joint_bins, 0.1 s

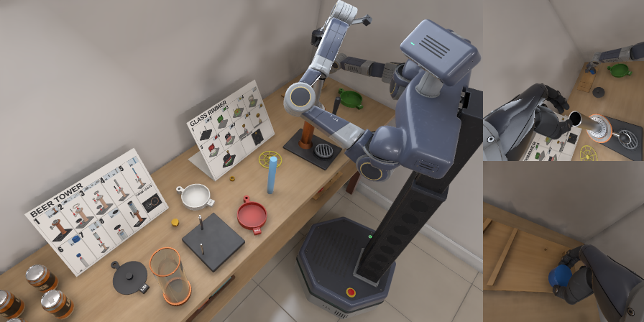R joints 71 66 -90 45 60 -38 21, 525 -634 35, 0 0 -100, 80 -60 0, 36, tips 16 21 124, 24 72 125, 5 72 125, -10 40 61, -21 40 55. L joints -8 112 -58 71 83 -94 29, 404 -162 510, 0 0 -100, -61 79 0, 20, tips 15 -29 124, 23 -64 125, 6 -64 125, -10 -40 66, -21 -39 59. Torso joints 605. Base. Camera 118 974 1196, 32 -57 -76, -87 -50 0

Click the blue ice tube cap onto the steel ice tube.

128 129 128 129 128 126 128 57 128 128 128 128 128 128 128 128 128 128 129 127 128 128 128 128 128 128 128 128 128 128 54 128 128 128 128 128 128 128 128 128 128 128 128 128 128 128 128 128 128 128
